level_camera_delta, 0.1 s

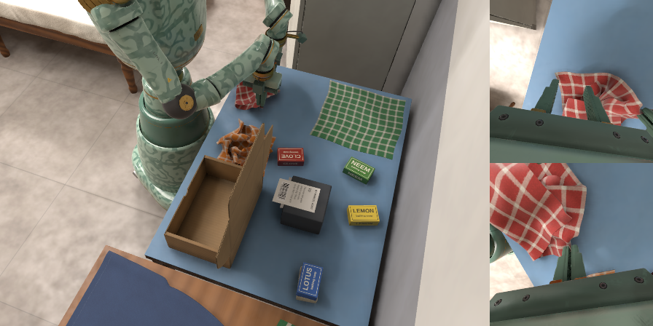R 54 1018 938, -1 100 -1, 94 0 -34, 2. L 98 1019 1083, -1 100 0, -15 -1 -99, 44. Base. Camera 1063, 0 83 56, 100 0 0

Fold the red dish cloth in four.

R500500500500500500503 L499510500500486500500 B500500500
